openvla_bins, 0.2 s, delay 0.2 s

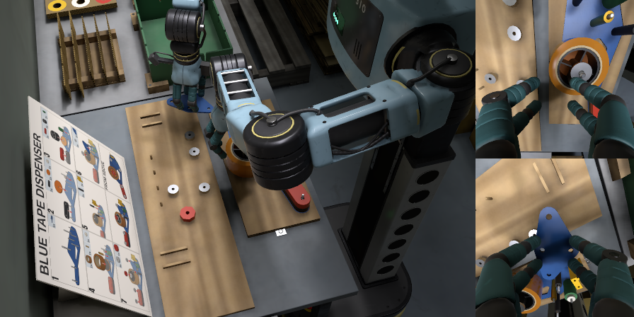R -114 -146 1321, 0 61 79, 22 -77 60, 36, tips 19 -25 131, 19 27 131, -19 27 131, -19 -26 131. L -12 -30 1219, 2 62 78, 96 -23 15, 38, tips 19 27 131, 19 -27 131, -19 -27 131, -19 27 131. Base. Camera 1063, -1 -61 -79

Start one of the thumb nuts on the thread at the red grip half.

164 129 121 127 128 127 48 128 128 128 128 128 128 128 128 128 128 128 128 102 146 131 125 88 71 87 128 128 128 128 128 128 128 128 128 128 128 128 128 128 128
